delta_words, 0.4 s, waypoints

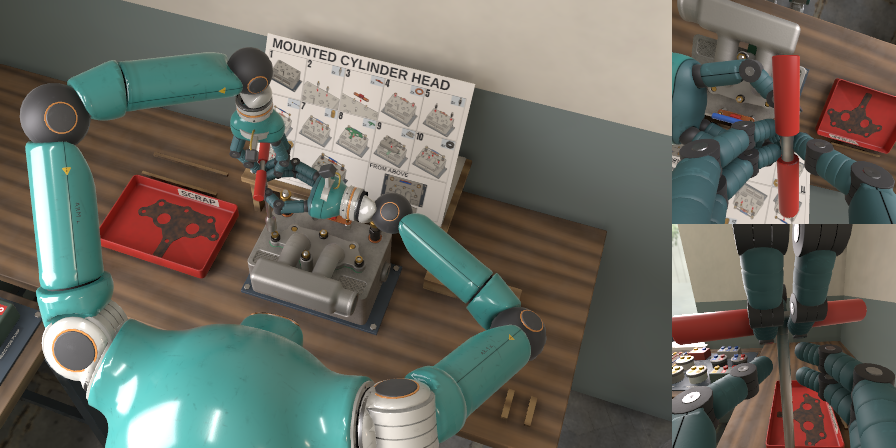R -148 1208 949, -95 -1 31, 31 0 95, 18, tips 0 -18 146, 12 17 147, -12 17 146. L -150 1165 949, 0 100 0, -99 0 12, 8, tips 0 14 145, 12 -12 146, -12 -9 146. Base. Camera 1531, -2 82 58, 100 2 0

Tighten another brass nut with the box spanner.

R right 0 close 15t500508500i500491500m500493500 L up 1 close 8t500486494i500511496m500510496 B500500500
